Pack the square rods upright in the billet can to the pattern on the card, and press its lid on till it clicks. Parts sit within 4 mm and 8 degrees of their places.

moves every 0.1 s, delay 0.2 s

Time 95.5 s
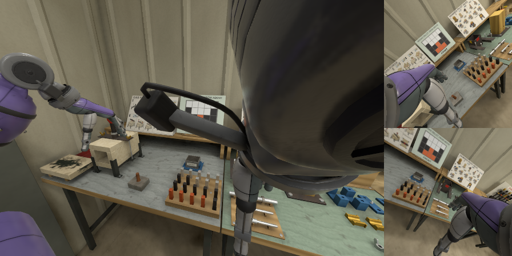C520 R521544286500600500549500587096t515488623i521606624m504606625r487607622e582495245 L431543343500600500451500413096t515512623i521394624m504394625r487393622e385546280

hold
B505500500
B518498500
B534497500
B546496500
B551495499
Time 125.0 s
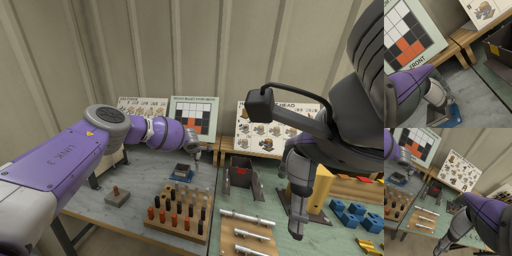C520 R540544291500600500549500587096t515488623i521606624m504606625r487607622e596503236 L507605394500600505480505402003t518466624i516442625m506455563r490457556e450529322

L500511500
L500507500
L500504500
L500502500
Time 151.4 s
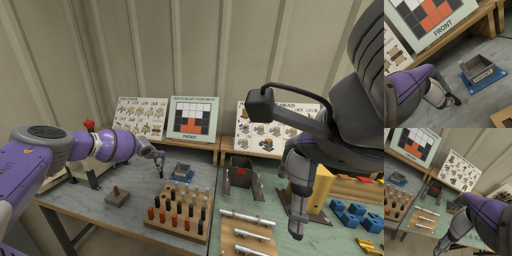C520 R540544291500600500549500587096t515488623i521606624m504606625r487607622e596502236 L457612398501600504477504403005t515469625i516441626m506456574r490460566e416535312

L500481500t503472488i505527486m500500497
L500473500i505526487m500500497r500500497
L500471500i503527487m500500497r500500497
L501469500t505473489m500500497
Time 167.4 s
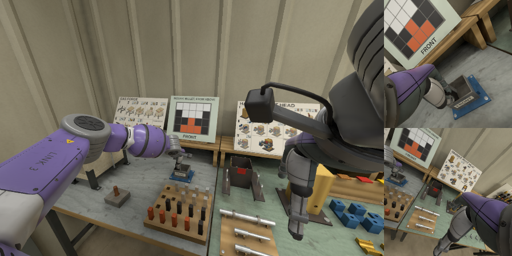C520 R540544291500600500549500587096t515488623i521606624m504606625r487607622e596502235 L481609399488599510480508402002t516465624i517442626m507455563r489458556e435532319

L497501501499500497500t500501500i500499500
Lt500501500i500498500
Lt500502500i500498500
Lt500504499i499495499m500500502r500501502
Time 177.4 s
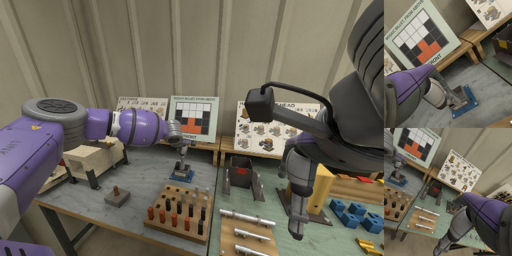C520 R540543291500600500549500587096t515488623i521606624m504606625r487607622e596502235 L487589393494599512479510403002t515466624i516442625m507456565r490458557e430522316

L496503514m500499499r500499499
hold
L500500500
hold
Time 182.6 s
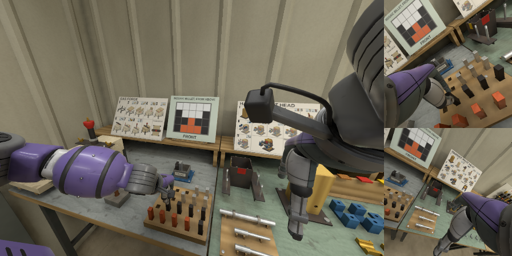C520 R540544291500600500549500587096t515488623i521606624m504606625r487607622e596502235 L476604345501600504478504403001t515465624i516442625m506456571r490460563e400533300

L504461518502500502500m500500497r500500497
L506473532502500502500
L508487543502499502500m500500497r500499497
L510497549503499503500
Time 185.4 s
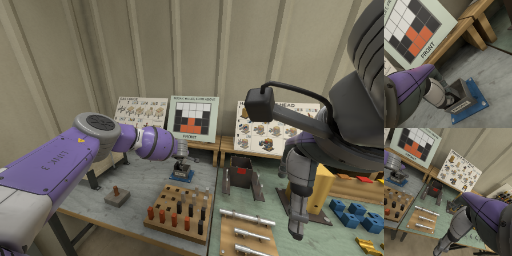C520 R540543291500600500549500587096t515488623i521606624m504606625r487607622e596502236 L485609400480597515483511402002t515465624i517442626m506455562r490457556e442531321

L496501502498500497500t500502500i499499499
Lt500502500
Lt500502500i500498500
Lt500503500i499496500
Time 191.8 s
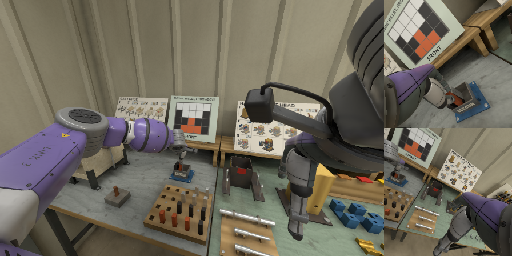C520 R540544291500600500549500587096t515488623i521606624m504606625r487607622e596502236 L485602397484598513484510402002t517465624i517441625m507454562r490457556e437528320

L497513502499500500500t502474489
L497506501499500498500t501485495i502515495
L497501501498500495500t500499500i500501500
L496501501498500495500t500501500i500499500
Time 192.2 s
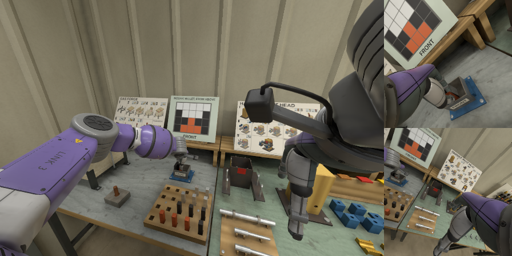C520 R540544291500600500549500587096t515488623i521606624m504606625r487607622e596502236 L485609398484598511484508402002t517465624i517441625m507454562r490457556e439531320

Lt500502500
L499501500500500499500t500502499i500499499
Lt501502500i500498500
Lt501503500i500497500
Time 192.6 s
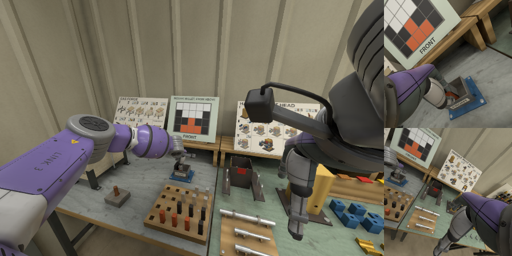C520 R540544291500600500549500587096t515488623i521606624m504606625r487607622e596502235 L484609398488599509484507401006t517468624i517439625m507454562r490457556e437532320

hold
Lt500501500i500499500
L500499500
L500492500
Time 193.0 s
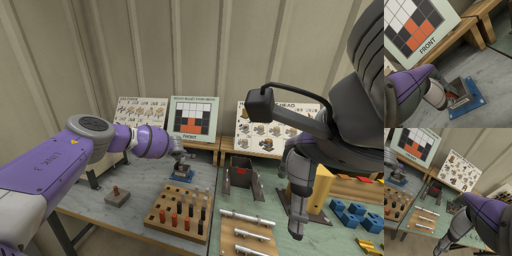C520 R540544291500600500549500587096t515488623i521606624m504606625r487607622e596502236 L484609398489599509484507401010t518470624i517436625m507454562r490457556e437532320

L500484498t499502500i499498500m500501502r500501502e494494498
L502481485499500499500t498503500m500502506r500501505e484492494
L504483469499501498500i499498500m500502507r500501505
L505490457499502497500t498501500i499499500m500501507r500501506
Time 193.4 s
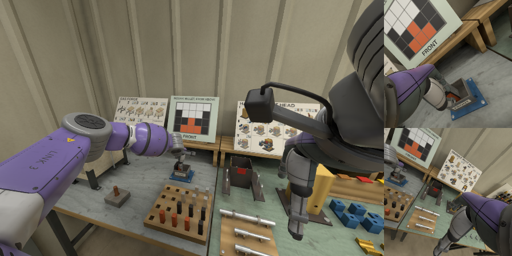C520 R540544291500600500549500587096t515488623i521606624m504606625r487607622e596502236 L484604395489599509484507401011t517471624i516435625m507456565r490458558e434530319

L506497451498502497500m500502504r500501505
L507500448498502496500m500501503r500501504
L507500448498502496500m499500502
L507502448498502497500r500500501
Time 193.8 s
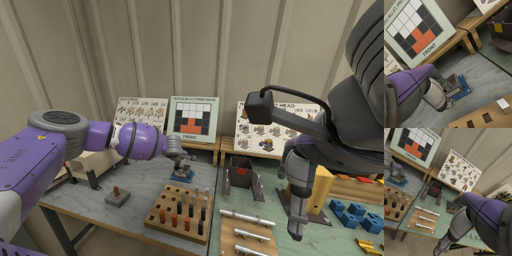C520 R540544291500600500549500587096t515488623i521606624m504606625r487607622e596502236 L487602376494600508482507402012t515472624i515434625m507458572r490459565e423527315

L507504450497501497500m500499501r500500501
L505509461497501497500m500499501
L503515477498502497500m500499501
L501519489m500499501
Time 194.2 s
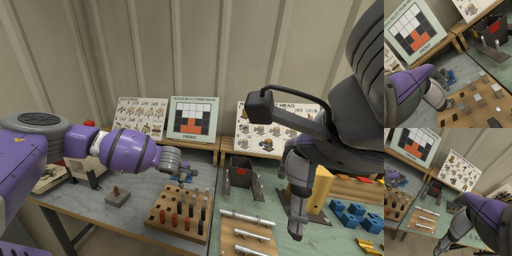C520 R540544291500600500549500587096t515488623i521606624m504606625r487607622e596502236 L490603357499600505480505402012t515472624i515434625m506457573r490460566e417528312

L500518496t500499500i500503500
L500513500t499496500i500505500
L500507501i500505500
L500503500t500496500i501506500
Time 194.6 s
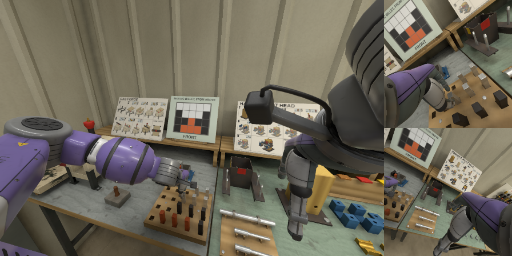C520 R540544291500600500549500587096t515488623i521606624m504606625r487607622e596502236 L490610354500600505479505402010t515471624i515436626m506456574r490460566e417531313

Lt500497500i500506500
Lt500497500i500506500
Li501505498
L500499500t502487496i503514494m500500498r500500498
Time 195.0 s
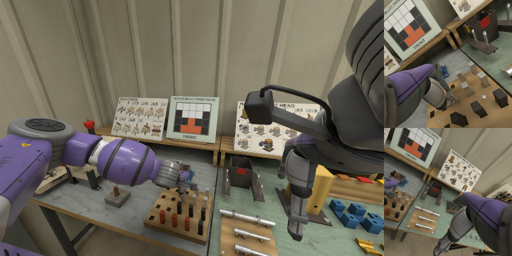C520 R540544291500600500549500587096t515488623i521606624m504606625r487607622e596502236 L490611354501600505479505402005t515468624i516441626m506456574r490460566e418531313

L500492500t503477491i504523489m500500497r500500497
L500481500t504472488i505525488m500500497
L500468500i503526488m500500497r500500497e492492494
L500461501m500500497r500500497
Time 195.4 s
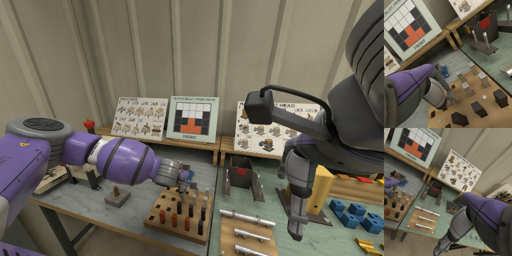C520 R540544291500600500549500587096t515488623i521606624m504606625r487607622e596502235 L490607354501600504479504402002t515466624i518443625m506456571r490460563e417530312

L500459510m500500497
L500464522i505527487m500500497r500499497
L500477535500499501500
L499490545501499501500m500500497r500499497
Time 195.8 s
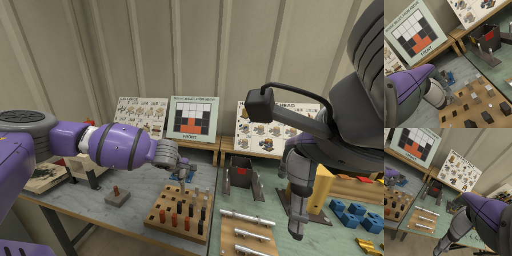C520 R540544291500600500549500587096t515488623i521606624m504606625r487607622e596502236 L490591358501600504479505402002t515466624i516442626m506456568r490459560e414524310

L499498549501500501500
L499499552501500501500
L499500550501499501500m500499498r500499498e524505512
L499500551502499501500e527505512
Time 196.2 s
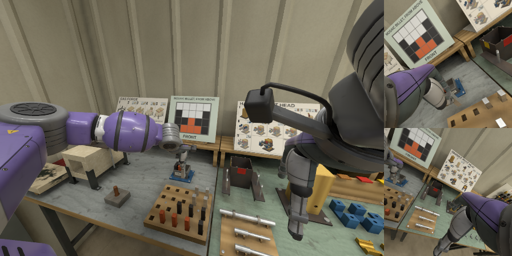C520 R540544291500600500549500587096t515488623i521606624m504606625r487607622e596502236 L490589378499600505479504402002t515466624i516442626m507456565r490458557e422522313

L498501550e530507513
L499499548502500501500e532508512
L499502538
L500504527501499501500
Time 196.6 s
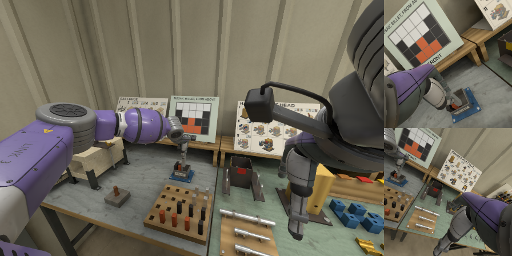C520 R540544291500600500549500587096t515488623i521606624m504606625r487607622e596502235 L489589398498600506480505402002t515466624i516442626m507455564r490457556e434525318

L499502514501499501500
hold
L500500500
L500500499501500500500
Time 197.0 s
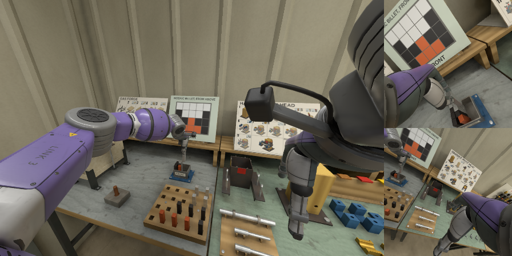C520 R540543290500600500549500587096t515488623i521606624m504606625r487607622e596502235 L489589405496600506481506402002t515466624i516442626m507455564r490457556e440527320

hold
L500500500
L500501500
L500513501501500499500
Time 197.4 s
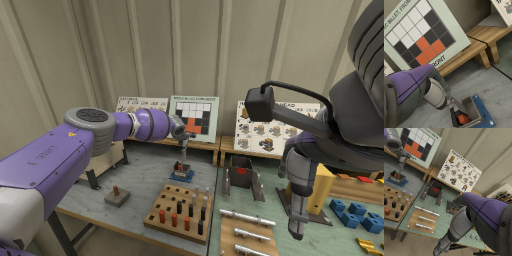C520 R540543290500600500549500587096t515488623i521606624m504606625r487607622e596502235 L489590405496600507481506402002t515466624i516442626m507455564r490457556e440527320

L500527501501499498500
L498535501
L498533501501499499500
L495527501501500500500
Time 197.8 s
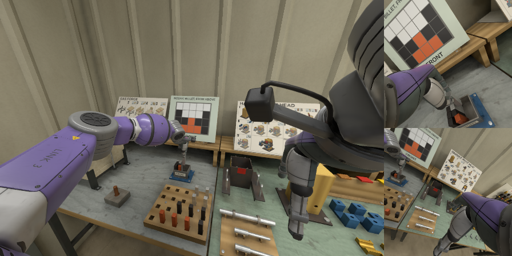C520 R540543290500600500549500587096t515488623i521606624m504606625r487607622e596502235 L488599406498600508482507402002t515466624i516442626m507455563r490457556e441531321

L494522502501500501500
L496513505502500500500
L500506507t503479492i504522490m500500499
L501503506500500499500t501492498i501509497
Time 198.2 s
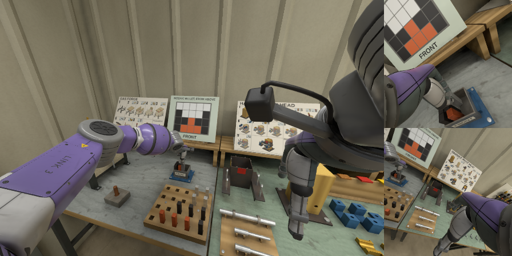C520 R540543290500600500549500587096t515488623i521606624m504606625r487607622e596502235 L487608407498599510482509402002t515466624i516442626m507455563r490457556e442536321

L501502503500500499500t500501500i499500500m500500501
Lt500501500i499499500m500500501
Lt500502500i500498500
Lt500502500
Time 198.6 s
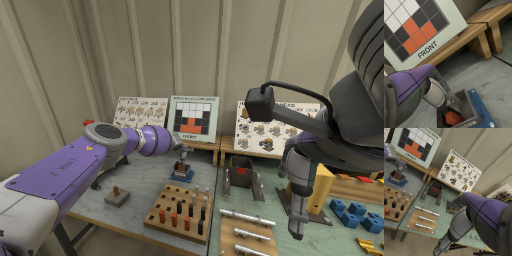C520 R540543291500600500549500587096t515488623i521606624m504606625r487607622e596502236 L487609409499599510482510402005t514468624i515440626m507455564r490457556e443537322

Lt500505500i499495499m500500501r500500501
Lt501505500i499494499m500500502r500501505
L500497500t501503501m500502505
L500489500m500501504r500501505
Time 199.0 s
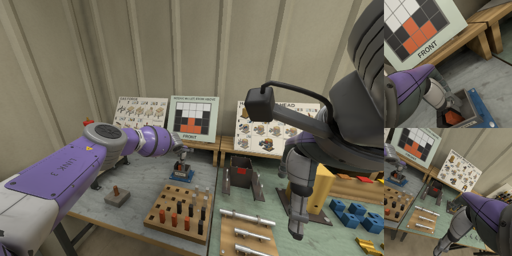C520 R540543290500600500549500587096t515488623i521606624m504606625r487607622e596502235 L487609409499599510482510402011t514472624i515436625m507455565r490458557e443537321

L502482495m500502505r500501505
L509481479499501500500m500502504r500501505
L514486464498501500500m500501504
L519491453498501499500e478485494
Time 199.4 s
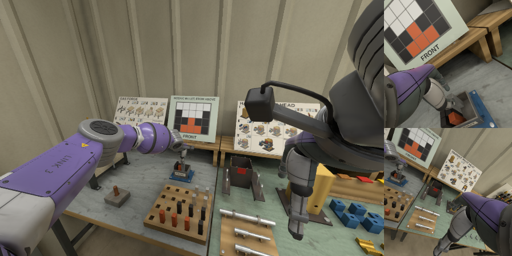C520 R540543290500600500549500587096t515488623i521606624m504606625r487607622e596502235 L488604405499600510482510402013t515473625i515433625m507458571r490459564e440533321

L520498449498501499500e481491494
L522500446498502499500m499499501e485493495
L522501446498502500500e493493497
L522500448498501500500m500499501e496495498
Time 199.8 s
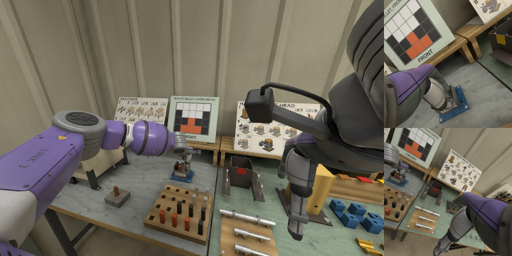C520 R540544291500600500549500587096t515488623i521606624m504606625r487607622e596502236 L497602385500600508480508402013t515473625i515433625m507458573r490460566e432528318

L520504450497501500500m500499501
L515509463
L509515478498502500500
L504518490498501500500
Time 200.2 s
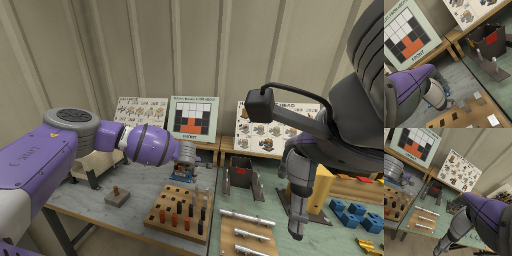C520 R540544291500600500549500587096t515488623i521606624m504606625r487607622e596502236 L505603365501600506478506403013t515473625i515433625m506457574r490460566e432527318

L501517497t500495499i500503500
L500512500t500494499i500504500
L500506500t500494500
Li500504500
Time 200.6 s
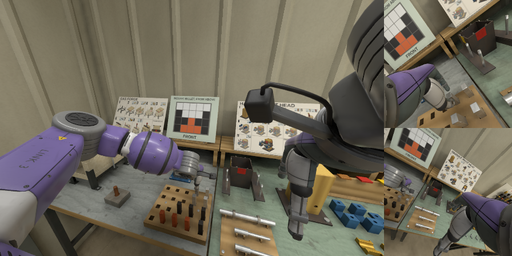C520 R540544291500600500549500587096t515488623i521606624m504606625r487607622e596502235 L506610362501600504478504403009t515469624i515435625m506457574r490460566e433530319

Lt500497500i500504500
Lt500495500
Lt500497500i500500501
Lt501491497i501508497m500500499
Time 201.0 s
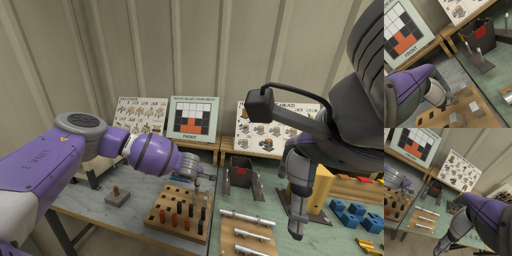C520 R540544291500600500549500587096t515488623i521606624m504606625r487607622e596502236 L506610362501600504478504403004t515466625i515438625m506457574r490460566e434530319

Lt502482493i503519493m500500497r500500497
L500497501t503474488i505528487
L500488501i505526488m500500497r500500497
L500477500t503474488i505527488m500500497r500500497
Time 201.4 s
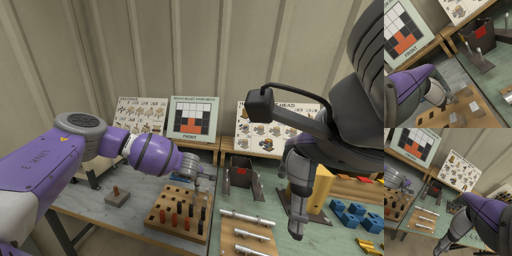C520 R540544291500600500549500587096t515488623i521606624m504606625r487607622e596502235 L506610362501600504478504403001t515463624i516439625m506456572r490459563e434530319

L500466499m500500497
L499461503m500500497r500500497
L495462512502500501500
L490468523503499502500m500500497r500499497
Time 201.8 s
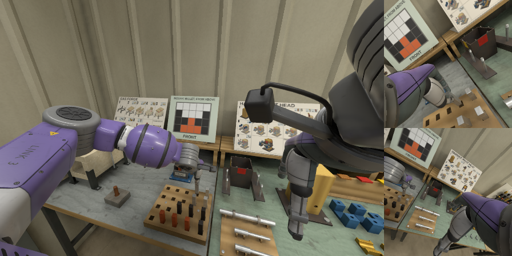C520 R540544291500600500549500587096t515488623i521606624m504606625r487607622e596502236 L506598363501600504478504403000t515463624i516439625m506456568r490459560e431524317

L485481535503499503500
L482493542503499503500m500500497r500499498e500504501
L479499546503499503500
L479500546503499503500m500499498r500499499
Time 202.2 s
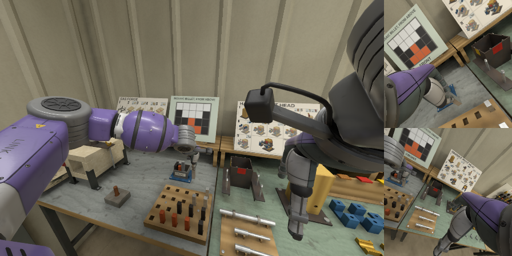C520 R540544291500600500549500587096t515488623i521606624m504606625r487607622e596502236 L500589376497600508478507403000t515463624i516439625m507456565r490458557e430521316

L481500544504499503500
L482500541504499503500
L487502531504499503500
L491503520504499502500
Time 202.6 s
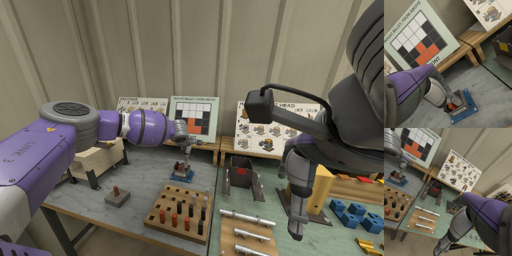C520 R540544291500600500549500587096t515488623i521606624m504606625r487607622e596502236 L491589395493599512480510403001t515463624i516439625m507455563r490457556e433524318

L497502508
L499500502
L500500500
hold
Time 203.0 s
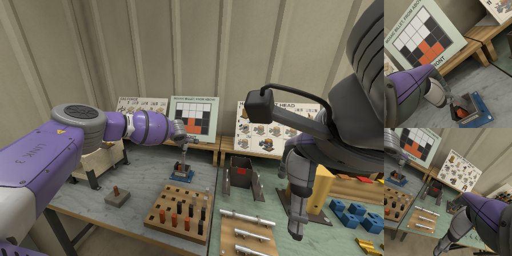C520 R540544291500600500549500587096t515488623i521606624m504606625r487607622e596502236 L489590400491598515480513403001t515463624i516439625m507455563r490457556e435525319

L500504500501500500500
L499517499502501499500
L498530498502502499500
L497536499
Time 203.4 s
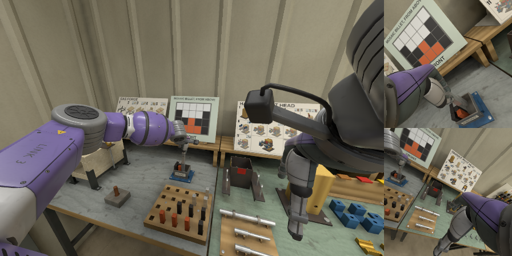C520 R540544291500600500549500587096t515488623i521606624m504606625r487607622e596502236 L489593400492598517480515403001t515463624i516439625m507455563r490457556e435526319

L498531500501500499500
L496524501502500500500
L496517500502500502500
L503510500502499506500
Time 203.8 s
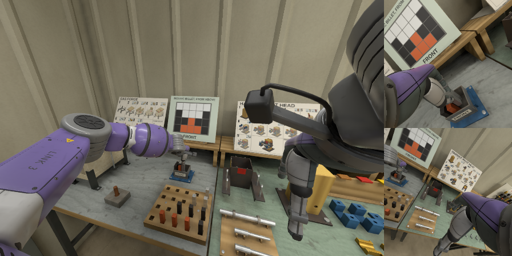C520 R540544291500600500549500587096t515488623i521606624m504606625r487607622e596502235 L488606400492598519479517404001t515463624i516439625m507455563r490457556e436532320

L509506501500499507500
L510502508497500505500
L505501513494500502500t502483494i503518493
L500501510494500499500t501496499i501504499
